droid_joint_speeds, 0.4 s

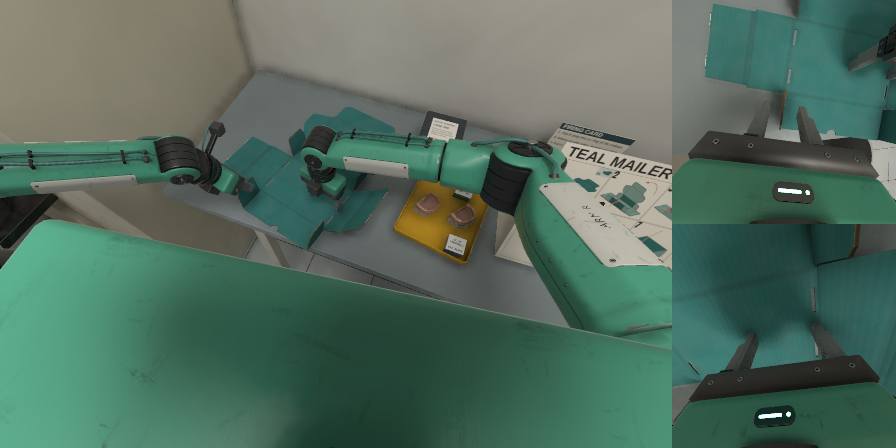R joints 68 -2 -100 74 70 -76 104, 518 135 15, 1 0 -100, -40 -92 0, 80. L joints 60 76 -94 123 46 -44 40, 482 344 81, 43 -19 -88, -39 -92 0, 40. Torso joints 717. Base. Camera 115 16 687, 44 9 -89, 21 -98 0

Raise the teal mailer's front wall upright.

[0.00, 0.00, 0.00, 0.00, 0.00, 0.00, 0.00, 0.27, -0.67, 0.07, 0.24, -0.07, -1.65, 0.67, 1.21, 0.64, 0.000, 0.000, 0.000, 0.000]
